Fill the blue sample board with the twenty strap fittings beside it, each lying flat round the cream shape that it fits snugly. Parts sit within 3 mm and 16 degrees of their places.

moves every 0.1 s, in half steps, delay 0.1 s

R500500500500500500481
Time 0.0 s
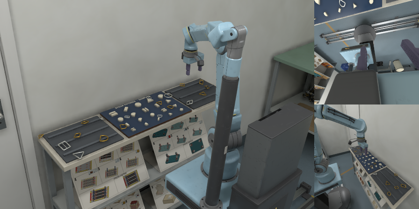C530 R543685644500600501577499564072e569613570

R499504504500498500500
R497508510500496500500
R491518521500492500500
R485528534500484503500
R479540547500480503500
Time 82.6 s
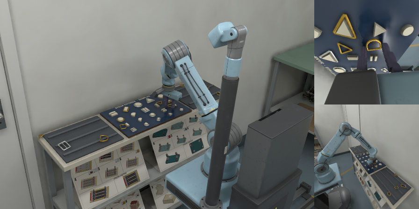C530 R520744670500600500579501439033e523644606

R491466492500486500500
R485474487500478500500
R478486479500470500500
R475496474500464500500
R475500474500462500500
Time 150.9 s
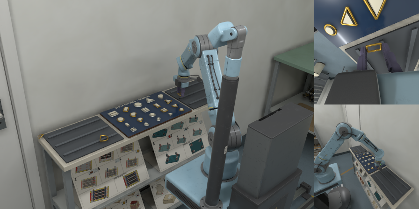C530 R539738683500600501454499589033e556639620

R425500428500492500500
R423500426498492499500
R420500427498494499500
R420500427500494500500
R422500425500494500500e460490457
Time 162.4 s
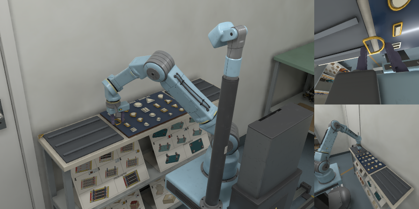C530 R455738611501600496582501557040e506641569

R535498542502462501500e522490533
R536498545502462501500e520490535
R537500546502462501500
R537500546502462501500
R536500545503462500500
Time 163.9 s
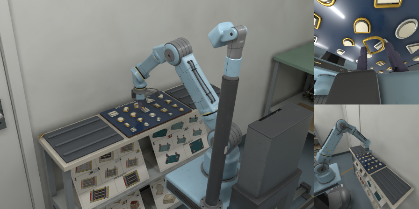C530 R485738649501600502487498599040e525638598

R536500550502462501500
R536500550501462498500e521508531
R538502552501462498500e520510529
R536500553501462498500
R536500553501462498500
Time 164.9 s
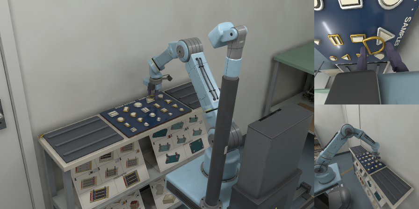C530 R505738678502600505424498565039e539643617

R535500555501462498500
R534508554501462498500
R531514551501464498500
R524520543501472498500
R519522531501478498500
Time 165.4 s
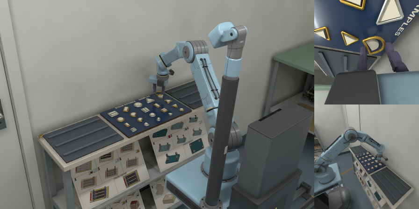C530 R513739691502600506407499537039e547649627

R510520516501488498500
R504514508
R500508503500498500500
hold
hold
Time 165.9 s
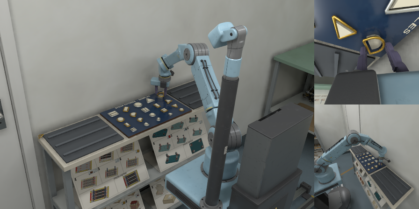C530 R516744697502600507403500523039e548653631

R499504502503500500500
R497508503503502500500
R499510502
R499510502
R500508500
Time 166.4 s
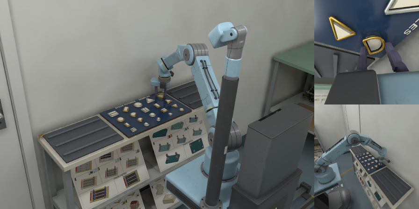C530 R516745698502600508403500524039e548654631

R500508500
R500506500
R500506500
hold
hold
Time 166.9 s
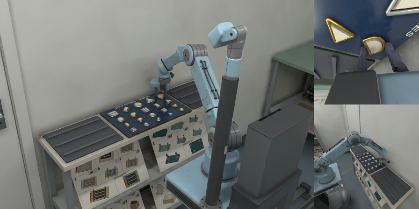C530 R516747698502600508403500524039e548655631

hold
R500500500501500498510
R500500500501500498506
R500500500500500500500
hold
R501496498
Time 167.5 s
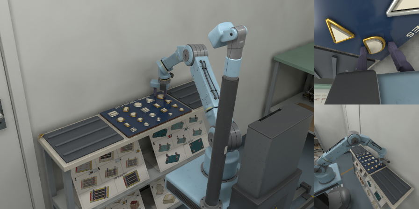C530 R516747698502600509403500524046e547655631

R503486500
R501474498
R495466496500504500500
R485464487502510501491
R471470479504516501500
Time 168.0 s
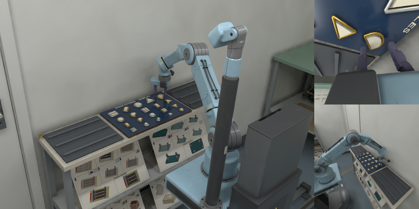C530 R516742697502600509403500525046e548652630

R456480469504524501500
R445492460504530501500
R439498455506534502500
R434500451507536504500
R434502451507538504500e443490456
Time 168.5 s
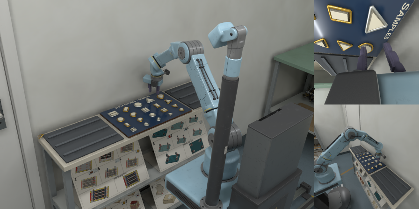C530 R504738688503599513412497547037e540647621

R434502451507538504500
R436500452507536504500
R437502451507536504500
R437502451509536505500
R437502451508536506500
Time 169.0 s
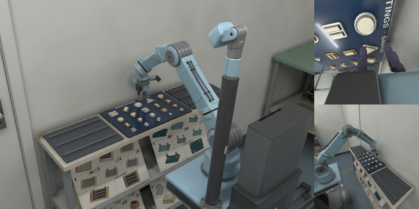C530 R488738676504598518431490572037e525646610

R437502451508534506500
R436502452508536506500
R436500452508536506500
R434500454508536506500
R433502455508536506500
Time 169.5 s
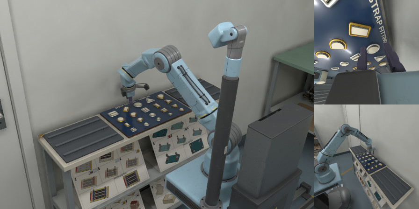C530 R470738663505597523460480590037e513647598

R432504457508536509500
R432502457508534509500
R432502460509534508500
R429502460508536509500
R432502462508534509500e456538456
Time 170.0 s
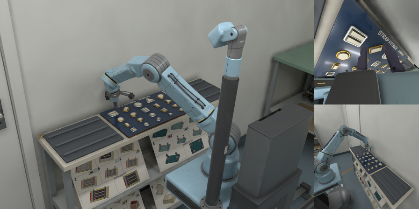C530 R450739650507595529497471596037e500653586

R432500462508534509500
R429502460510534510500
R430502466510534510500
R430500466508534512500
R431502467508534512500
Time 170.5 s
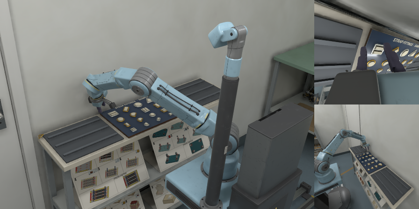C530 R434739640508594534528465590037e489665576

R433502468508534512500
R439504473508528509500
R454504477506522508500
R470504486503514505500
R485504493502506504500
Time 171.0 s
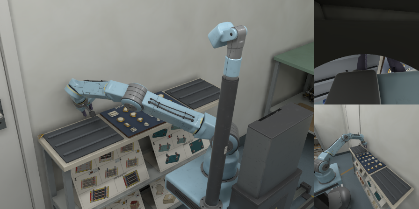C530 R415739631509592539558463573037e481681573

R494504501502502501500
hold
hold
hold
hold
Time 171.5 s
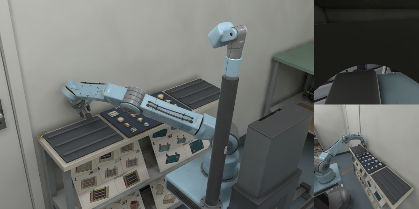C530 R413740630509591540560463571037e480684574

B500503500
B500511500
B500523500
B501536500
B501546500
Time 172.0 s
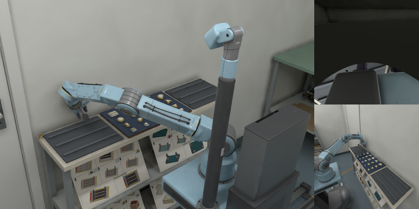C530 R408740626509591540560463571037e477684571

B500554500
B501559500
B501562500
B501563499
B501559500
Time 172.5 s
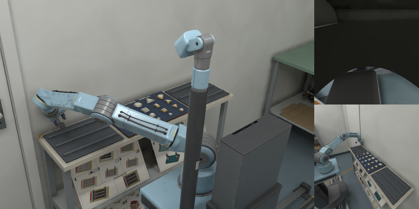C530 R384740607509591540560463571037e454684552

B500554500
B501547500
B501537500
B500527500
B500515500
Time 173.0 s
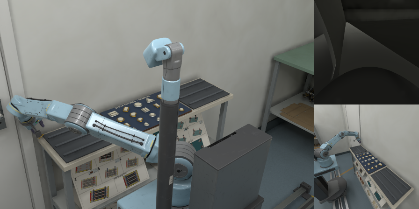C530 R363740591509591540561463571037e432684535

hold
hold
hold
hold
hold
R502510507505496504500
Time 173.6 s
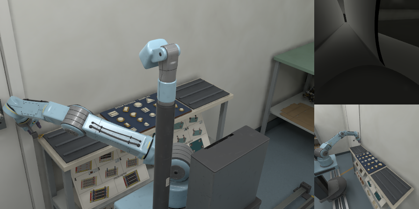C530 R362740590509591540560463571037e429684533

R504522514508492506500
R508526512506494505500
R511530509503498503500
R512528505
R512526505
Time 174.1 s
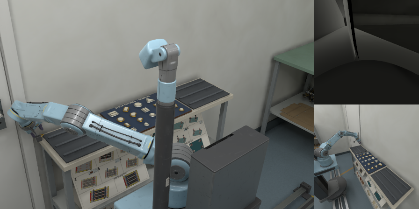C530 R363745592504590544559462572037e430681530

R509520502
R506514502
R503506503
R503500503
hold
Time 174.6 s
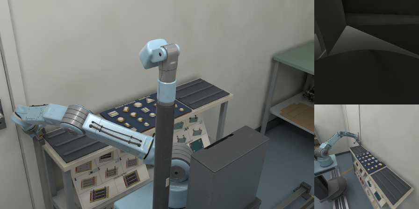C530 R365750593504590544559462572037e429681530

hold
R500500500500500500484
hold
hold
hold
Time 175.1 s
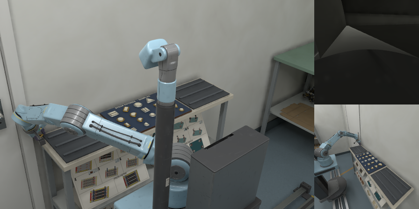C530 R366750593504590544559462572030e430681530

hold
R500490500
R502478501
R506464502
R515458504
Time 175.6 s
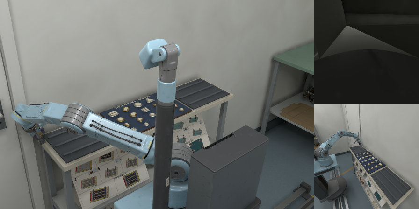C530 R366749593504590544559462572029e430680530

R535462511499500502500
R554470519499498504500
R576482527498498506500
R592492529496498507500
R600496533496500507500
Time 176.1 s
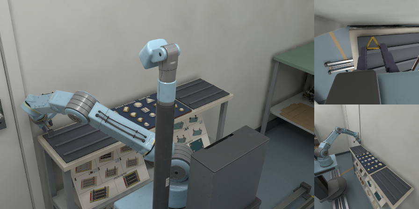C530 R378739597501590543559465573029e437664529

R600496533496500507500
R600498533496498507500
R601498534498498506500
R600498533498498506500
R598500532496498507500
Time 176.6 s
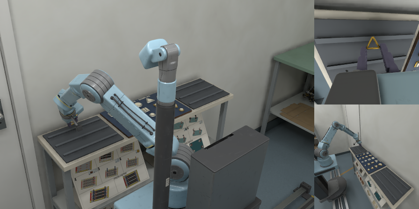C530 R402739605494591540560471574029e451646535

R601498534496498507500
R600498536496498507500
R601498534496500507500
R600498533496500507500
R598498532496498507500
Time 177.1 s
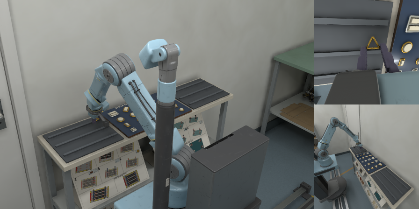C530 R432738616487592537561478576029e470635547

R597500533496498507500
R597500533496498507500e581484543
R598498532496498507500e580486538
R600498533496498507500e588490538
R603498536496498507500e592494537
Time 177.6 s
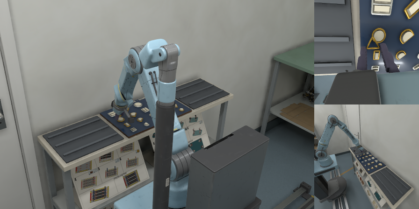C530 R459738624480592534561484578029e493629560

R597498533496498507500e585498532
R595500532498498509500e584500527
R600500533498498509500
R600500533496498507500
R601498534498498506500
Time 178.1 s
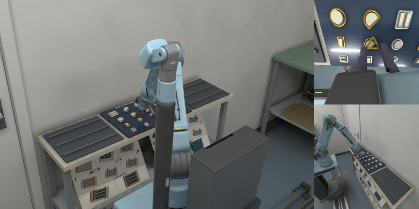C530 R486738634473591531560491579029e517629568

R599500535499498507500
R595504532498498509500
R594508534496498507500
R581516528498498506500
R559520520499498504500
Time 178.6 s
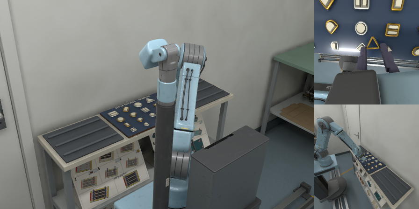C530 R513739643466590528559497581029e538633573

R535518511
R518514507
hold
R500502500
hold
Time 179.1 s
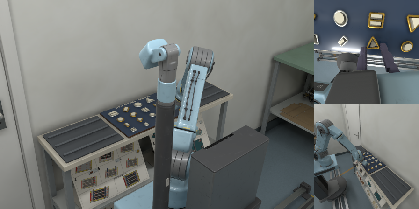C530 R522743646464589527559499581029e545638577

hold
R500502500497496497500
R502502501495490493500
R503504503496486489500
R503504500495486488500
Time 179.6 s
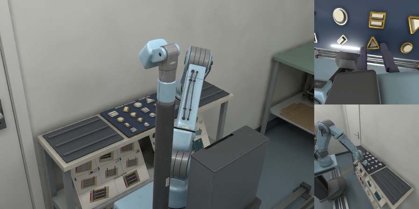C530 R522743646466591524554498584029e543638577

R502506501495490491500
R502508501498494496500
R500510500
R500510500
R500510500
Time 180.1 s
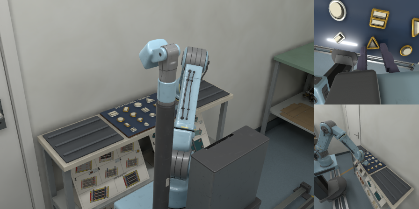C530 R523745646469593520549498587029e540639580

R500510500
R500512500498500499500
hold
R500512500
hold
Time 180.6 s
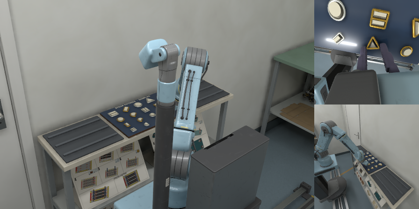C530 R523746646470593520548497588029e540639580

hold
hold
R501506498
R501500498
R500492500
R498486499
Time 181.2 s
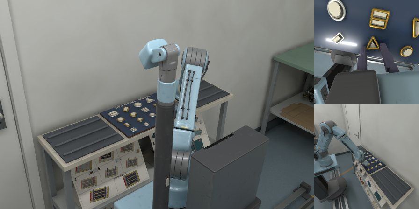C530 R523746646470593520548497587029e540639580

R498486499
R500490500
hold
hold
hold
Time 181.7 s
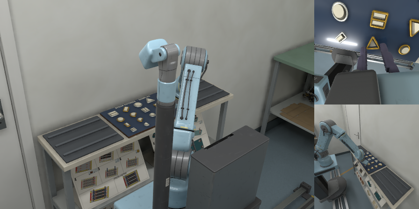C530 R523743646470593519548497587029e539638579

hold
R502504501503496500500
R503510500504492498500
R503512500
R500512500
R500510500
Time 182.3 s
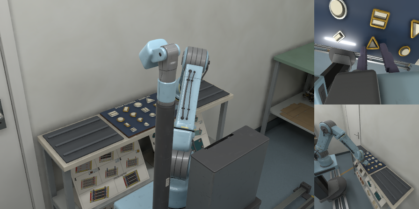C530 R523745646470593520545495589029e541639579

R500508500
R500506500
R500508500
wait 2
R500502500
R500496500
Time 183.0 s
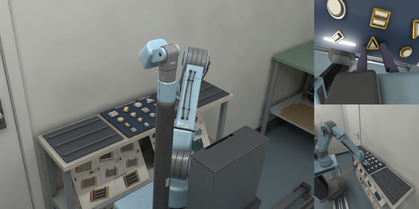C530 R523746646470593521545495589029e541639580

R500490500
R500484500
R500486500
R500492500
R500496500
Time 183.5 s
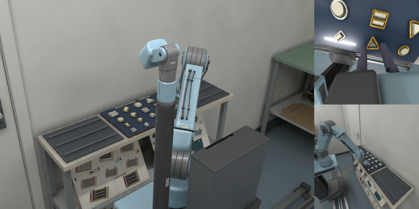C530 R523743646470593520545495589029e540638579

hold
hold
hold
R500504500
R500508500502502501500
R500512500
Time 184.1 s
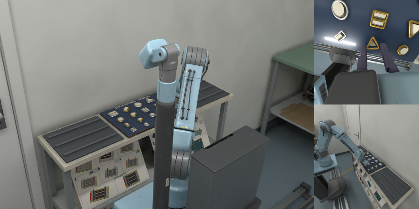C530 R523743646470593520545495589029e540638578

R500512500
R500512500
R500510500
R500506500
R500506500
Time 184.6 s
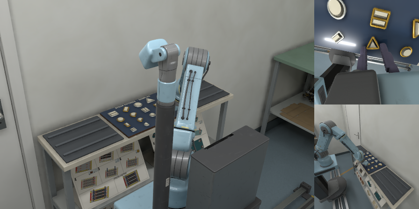C530 R523746646470593521546495589029e542639580

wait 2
R500502500
R500496500
R500490500
R500484500
R500486500
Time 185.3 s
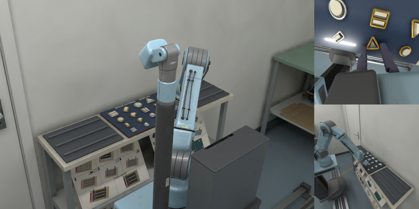C530 R523745646470593521546495589029e541639579

R500490500
hold
hold
hold
R500504500
R499508502
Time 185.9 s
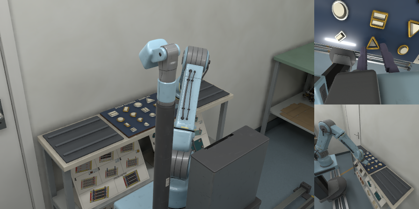C530 R523743646470593521546495589029e541638578

R499512502
R500512500
R500510500
R500508500
R500508500
